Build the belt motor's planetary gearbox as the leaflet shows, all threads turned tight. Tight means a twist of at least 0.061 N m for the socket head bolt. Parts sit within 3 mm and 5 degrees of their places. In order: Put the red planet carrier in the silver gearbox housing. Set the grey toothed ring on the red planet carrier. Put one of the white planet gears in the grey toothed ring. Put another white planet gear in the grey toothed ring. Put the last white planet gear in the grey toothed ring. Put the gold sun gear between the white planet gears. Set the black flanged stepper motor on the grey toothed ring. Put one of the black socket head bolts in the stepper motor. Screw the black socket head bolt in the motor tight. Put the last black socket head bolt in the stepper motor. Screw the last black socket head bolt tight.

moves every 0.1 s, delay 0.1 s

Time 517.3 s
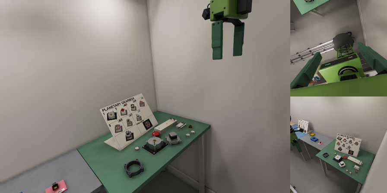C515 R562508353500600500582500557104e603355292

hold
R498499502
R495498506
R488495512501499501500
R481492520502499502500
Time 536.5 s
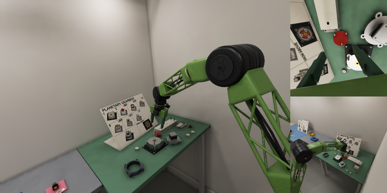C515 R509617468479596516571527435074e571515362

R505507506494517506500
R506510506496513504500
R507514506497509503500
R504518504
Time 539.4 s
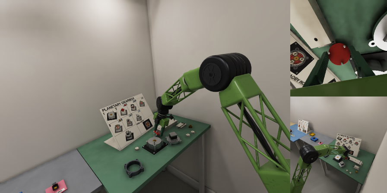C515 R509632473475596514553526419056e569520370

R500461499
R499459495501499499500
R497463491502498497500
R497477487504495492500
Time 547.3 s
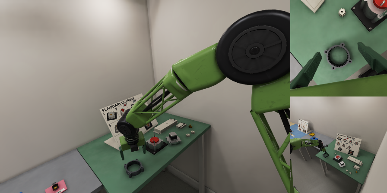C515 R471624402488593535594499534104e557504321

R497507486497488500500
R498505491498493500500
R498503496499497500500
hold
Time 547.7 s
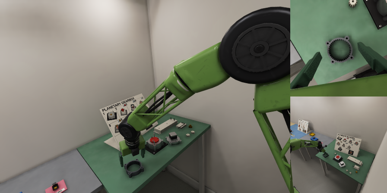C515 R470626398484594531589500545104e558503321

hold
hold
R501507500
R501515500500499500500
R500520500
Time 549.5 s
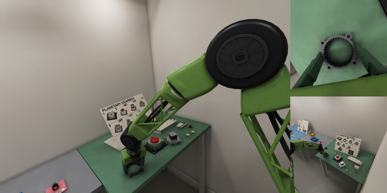C515 R471637398484594530589500546085e553506325

R500498500500500500490
R500490500500500500490
R500480500
R500468500
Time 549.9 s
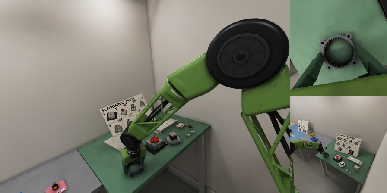C515 R470636398484594530589500546085e554505324

R501460502
R506459509500499500500
R513466519500497500500
R521481532500495500500
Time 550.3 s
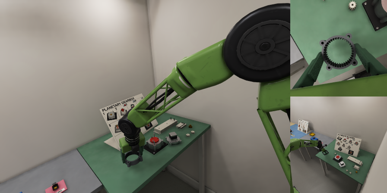C515 R472618401484594530588500547085e562502320

R527493542500493500500
R530500547500492500500
R531500547501492500500
R531500546501493500500
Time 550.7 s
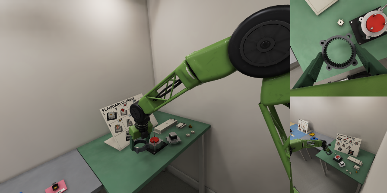C515 R482615416481594528584500555085e566502325

R531501546500493500500
R529502545500493500500
R526502540501493500500
R519506528501495499500
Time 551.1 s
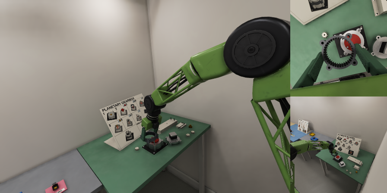C515 R497616437477594525576501565085e571505338

R511509515
R503508506
hold
hold
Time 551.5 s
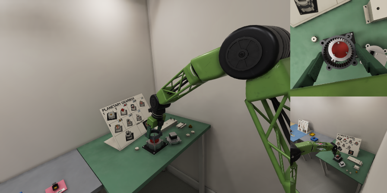C515 R501619443477594525574500567085e571506341

hold
R500501500
R501503500
R501505500
R500505500
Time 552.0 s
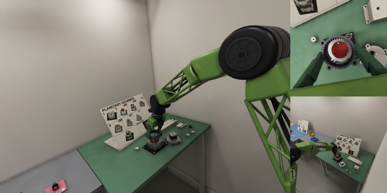C515 R501619443478594525574499567085e571506341

R499505501
R500505500
R500506500
R500506500
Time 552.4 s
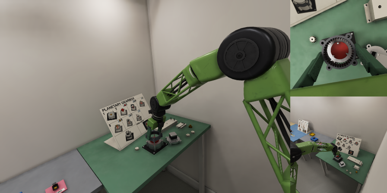C515 R501621444478594526574499567085e570506342

R500506500
R500505500
R500505500
R500505500
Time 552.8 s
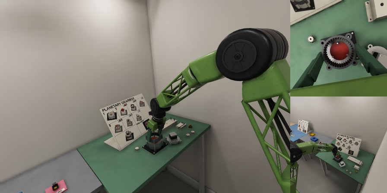C515 R501624444478594526574499567085e569507343

R500505500
R500505500
R500505500
R500506500
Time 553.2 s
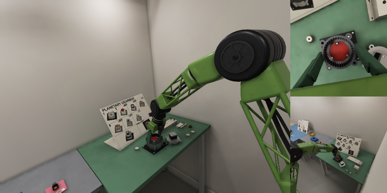C515 R501626443477594526574499567085e569507344

R500504500
R500500500
hold
hold
hold
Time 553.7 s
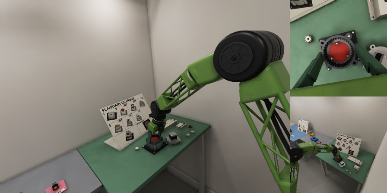C515 R501627444477594525574500567085e569508344

hold
hold
R500500500500500500510
R500499500500500500509
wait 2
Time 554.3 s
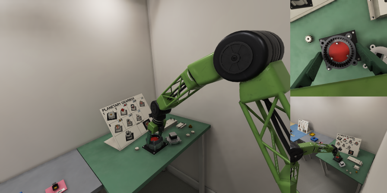C515 R501627443477594525574500567094e569508344

R500499500
R500494500
R500488500
R501481500
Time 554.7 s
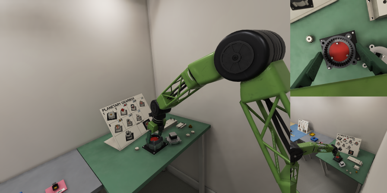C515 R501625443477594526574500567094e569507344

R500478500
R500480500
R500485500
R500492500
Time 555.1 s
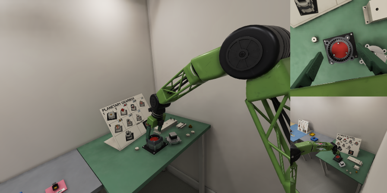C515 R501616443477594525574500567094e571505340

R500498500
hold
hold
R494500499498501499460
